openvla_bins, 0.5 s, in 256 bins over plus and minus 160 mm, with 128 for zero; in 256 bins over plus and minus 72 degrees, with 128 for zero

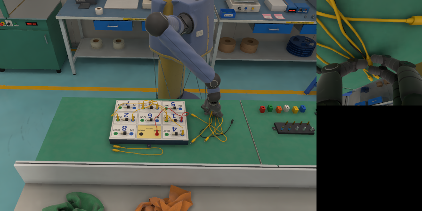R 356 49 1687, 15 40 90, -75 -55 37, 2, tips 0 -15 159, 15 12 160, -15 8 157. Base. Camera 1194, 2 -73 -68

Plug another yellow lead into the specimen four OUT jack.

128 117 117 128 128 128 0 128 134 124 128 123 125 128 123 126 128 128 128
